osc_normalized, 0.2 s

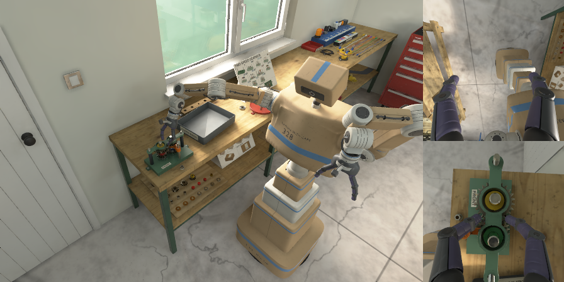R 508 -587 139, 42 0 -91, 0 -100 0, 44, tips 0 -31 146, 0 30 147. L 329 280 367, 0 0 -100, 0 -100 0, 126, tips 0 75 146, 0 -74 147. Base. Camera 1105 427 1151, -51 -55 -66, -73 68 0

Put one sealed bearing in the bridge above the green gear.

[-0.064, -0.003, 0.108, 0.030, 0.014, -0.056, 0.04, 0.000, 0.000, 0.000, 0.000, 0.000, 0.000, 0.000, 0.000, 0.000, 0.000, 0.000, 0.000, -1.00, 0.000, 0.000, 0.000, 0.000, 0.000, 0.000, 0.000, 0.000, 0.000]
